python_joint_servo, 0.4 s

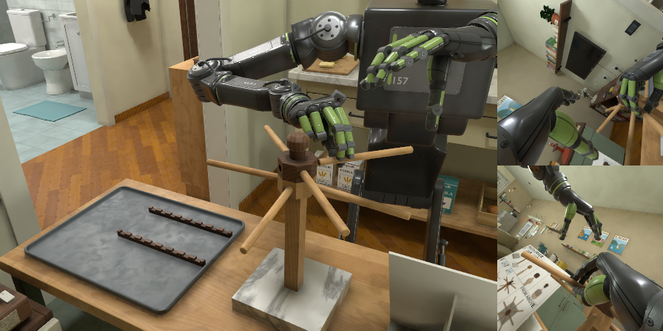R joints 33 68 -46 136 -13 -26 83, 467 -137 1109, 67 46 -58, 50 29 82, 8, tips 15 36 124, 24 58 126, 6 59 125, -10 43 57, -22 42 52. L joints -66 147 81 111 50 -28 45, 515 -57 1224, 55 -34 -76, -30 77 -56, 96, tips 15 12 123, 21 -106 124, 4 -106 125, -13 -107 122, -28 -104 102. Torso joints 458. Base. Camera 1123 -86 1430, -84 -27 -46, -29 96 -3
right.servo_j([0.576, 1.195, -0.798, 2.375, -0.225, -0.459, 1.452])
right.gripper.move(0.008)
right.move_thumb(0.015, 0.036, 0.124)
right.move_index(0.024, 0.058, 0.126)
right.move_middle(0.006, 0.059, 0.125)
right.move_ring(-0.010, 0.043, 0.057)
right.move_little(-0.022, 0.042, 0.052)
left.servo_j([-1.147, 2.558, 1.415, 1.932, 0.868, -0.492, 0.787])
left.gripper.move(0.096)
left.move_thumb(0.015, 0.012, 0.123)
left.move_index(0.021, -0.106, 0.124)
left.move_middle(0.004, -0.106, 0.125)
left.move_ring(-0.013, -0.107, 0.122)
left.move_little(-0.028, -0.104, 0.102)
torso.move(0.458)
base.move(0.000, 0.000, 0.000)

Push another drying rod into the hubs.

right.servo_j([0.570, 1.203, -0.788, 2.364, -0.226, -0.441, 1.460])
right.gripper.move(0.000)
right.move_thumb(0.016, 0.044, 0.122)
right.move_index(0.023, 0.054, 0.124)
right.move_middle(0.006, 0.055, 0.124)
right.move_ring(-0.010, 0.043, 0.056)
right.move_little(-0.021, 0.041, 0.052)
left.servo_j([-1.147, 2.558, 1.415, 1.932, 0.869, -0.492, 0.786])
